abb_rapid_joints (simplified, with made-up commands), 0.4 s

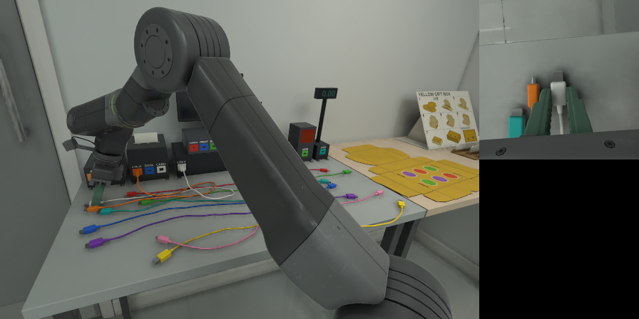R joints -37 55 52 18 62 -61, 612 421 816, -1 34 -94, 100 3 0, 16. Torso joints 330. Base. Camera -60 241 1195, 87 -31 -39, -32 -95 3
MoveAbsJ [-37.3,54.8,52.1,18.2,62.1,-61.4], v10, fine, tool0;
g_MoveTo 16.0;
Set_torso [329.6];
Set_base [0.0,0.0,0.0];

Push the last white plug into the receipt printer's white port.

MoveAbsJ [-37.4,53.6,51.6,17.5,63.0,-58.6], v20, fine, tool0;
g_MoveTo 0.5;
Set_base [0.1,0.0,0.0];
